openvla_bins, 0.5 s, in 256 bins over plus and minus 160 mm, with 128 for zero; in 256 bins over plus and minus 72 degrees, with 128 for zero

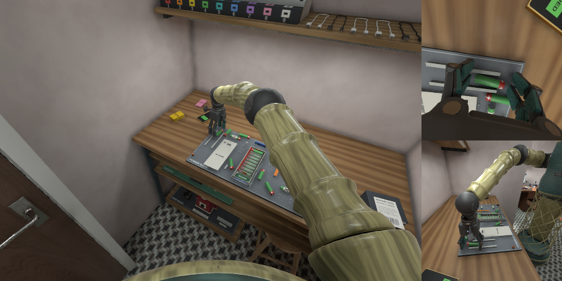R 38 -67 1167, 0 72 69, 63 -54 56, 78. Base. Camera 796, 0 -72 -69

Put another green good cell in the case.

128 128 128 128 128 128 122 128 128 128
